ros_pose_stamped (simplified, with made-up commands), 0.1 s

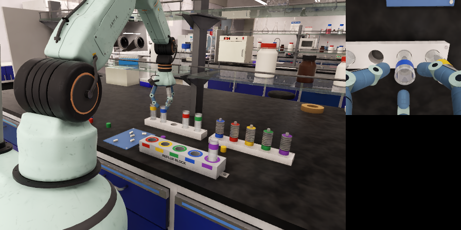R 523 147 926, 0 0 -100, 52 86 0, 42, tips 0 -29 147, 25 15 147, -25 15 146. Base. Camera -284 -437 1205, 79 53 -31, 56 -83 2
pose: {position: {x: 0.5227, y: 0.1467, z: 0.9256}, orientation: {x: -0.268, y: -0.963, z: -0.001, w: 0.002}}
gripper: {position: 0.0424}
thumb: {thumb_x: 0.0000, thumb_y: -0.0292, thumb_z: 0.1466}
index: {index_x: 0.0254, index_y: 0.0147, index_z: 0.1467}
middle: {middle_x: -0.0250, middle_y: 0.0147, middle_z: 0.1464}
base: {forward: 0.0000, left: 0.0000, turn_left: 0.000}

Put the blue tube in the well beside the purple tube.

pose: {position: {x: 0.5227, y: 0.1467, z: 0.9096}, orientation: {x: -0.268, y: -0.964, z: -0.001, w: 0.002}}
gripper: {position: 0.0423}
thumb: {thumb_x: 0.0000, thumb_y: -0.0293, thumb_z: 0.1466}
index: {index_x: 0.0254, index_y: 0.0143, index_z: 0.1470}
middle: {middle_x: -0.0253, middle_y: 0.0144, middle_z: 0.1461}
